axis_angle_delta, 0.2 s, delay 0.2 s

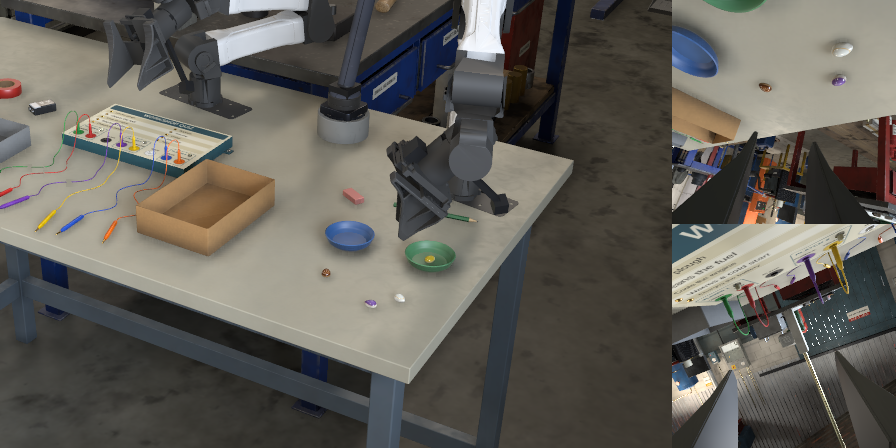R 270 -304 104, 96 8 -29, -2 98 20, 75. L 393 387 112, 35 -57 -74, 78 61 -10, 40. Camera 1626 1111 926, -72 -49 -50, -59 81 4

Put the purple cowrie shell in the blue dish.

left position: 5.6 1.7 -6.2; rotation: -0.06 -0.32 -0.94 22.2; gripper: 4.0
